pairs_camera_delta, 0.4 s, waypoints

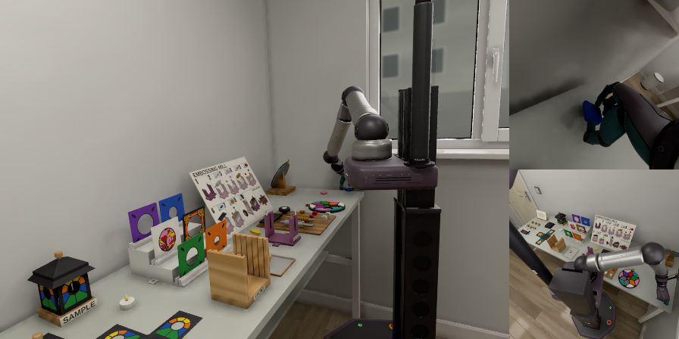R 524 116 1783, 5 95 32, 100 -6 2, 20, tips 17 22 107, 17 69 108, 6 44 63, -10 41 57, -22 41 51. Base. Camera 485, -6 -98 -18

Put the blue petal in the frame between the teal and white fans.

position x=-44 y=-43 z=-29 rotation rx=+6.4 ry=+15.9 rz=+5.1 grip=-15 thumb thumb_x=+0 thumb_y=+6 thumb_z=-2 index index_x=+1 index_y=-7 index_z=-2 middle middle_x=+0 middle_y=+0 middle_z=+0 ring ring_x=+0 ring_y=+1 ring_z=-1 little little_x=+0 little_y=+0 little_z=+0 | base forward=+0 left=+0 turn_left=+0.0
